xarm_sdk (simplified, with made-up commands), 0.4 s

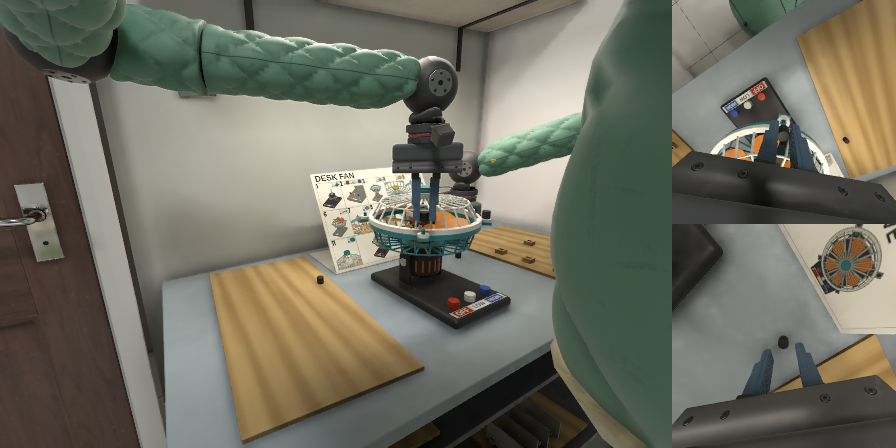R 783 -310 845, 0 0 -100, 98 -19 0, 31. L 549 -48 1006, -1 0 -100, 50 87 0, 15. Base. Camera 66 250 1139, 93 -26 -26, -28 -96 -3
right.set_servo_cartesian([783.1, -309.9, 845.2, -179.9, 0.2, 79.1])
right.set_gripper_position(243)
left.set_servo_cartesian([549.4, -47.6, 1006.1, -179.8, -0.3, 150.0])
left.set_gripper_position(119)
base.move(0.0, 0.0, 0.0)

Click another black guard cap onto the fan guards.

right.set_servo_cartesian([783.8, -309.2, 820.4, -179.9, 0.2, 79.1])
left.set_servo_cartesian([550.0, -47.1, 984.9, -179.8, -0.3, 150.0])
left.set_gripper_position(0)
base.move(-0.1, 0.0, 0.0)
